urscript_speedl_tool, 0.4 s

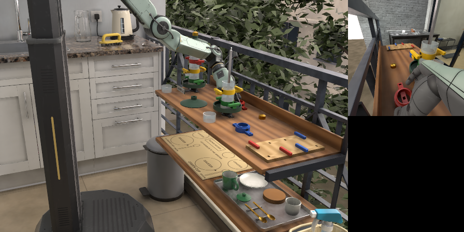R 309 534 1625, 54 84 -11, -20 0 -98, 44, tips 19 13 149, 20 99 150, 8 53 89, -13 48 80. Base. Camera 570, 0 36 93, 100 -1 0

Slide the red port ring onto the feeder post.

speedl(in_tool([-0.020, -0.001, 0.032, 0.00, 0.00, 0.00]), a=5)
rq_move(157)
set_thumb([0.000, 0.000, 0.000])
set_index([0.000, 0.000, 0.000])
set_middle([0.000, 0.000, 0.000])
set_ring([0.000, 0.000, 0.000])
set_base([0.000, 0.000, 0.000])
